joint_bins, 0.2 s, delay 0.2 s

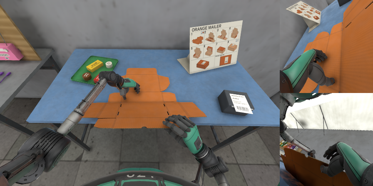R joints -38 8 4 112 141 -64 -129, 291 -105 143, 66 72 -19, 13 15 98, 28, tips 15 20 124, 21 63 125, 4 64 125, -12 61 122, -28 62 109. L joints 33 12 -30 73 44 -63 -36, 543 52 17, 1 0 -100, -57 82 -1, 74, tips 15 -3 124, 22 -91 125, 4 -92 125, -12 -92 122, -28 -93 108. Torso joints 325. Base. Head 0 48. Camera 97 0 576, 63 0 -77, 0 -100 0

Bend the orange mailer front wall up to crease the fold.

128 128 128 128 128 128 128 73 128 128 128 128 128 128 128 128 128 128 128 128 128 128 128 128 128 128 128 128 128 128 201 128 128 128 128 128 128 128 128 128 128 128 128 128 128 128 128 128 128 128 128 128
